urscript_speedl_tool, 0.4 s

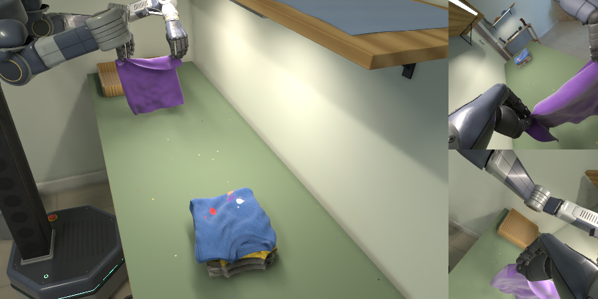R -401 495 1381, -2 99 10, -26 -10 96, 0, tips 14 39 125, 21 51 126, 4 50 125, -13 47 122, -28 48 109. L -198 513 1447, 4 99 -10, -35 10 93, 0, tips 15 -32 124, 21 -46 124, 4 -45 125, -13 -47 122, -28 -49 109. Base. Camera 1563, 1 56 83, 100 -1 0

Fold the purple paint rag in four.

speedl(in_tool([0.004, -0.001, -0.004, 0.00, 0.00, 0.00]), a=5) # right
rq_move(255) # right
set_thumb([0.000, 0.000, 0.000]) # right
set_index([0.000, 0.000, 0.000]) # right
set_middle([0.000, 0.000, 0.000]) # right
set_ring([0.000, 0.000, 0.000]) # right
set_little([0.000, 0.000, 0.000]) # right
speedl(in_tool([-0.005, 0.000, 0.005, 0.00, 0.00, 0.01]), a=5) # left
rq_move(255) # left
set_thumb([0.000, 0.000, 0.000]) # left
set_index([0.000, 0.000, 0.000]) # left
set_middle([0.000, 0.000, 0.000]) # left
set_ring([0.000, 0.000, 0.000]) # left
set_little([0.000, 0.000, 0.000]) # left
set_base([0.000, 0.000, 0.000])
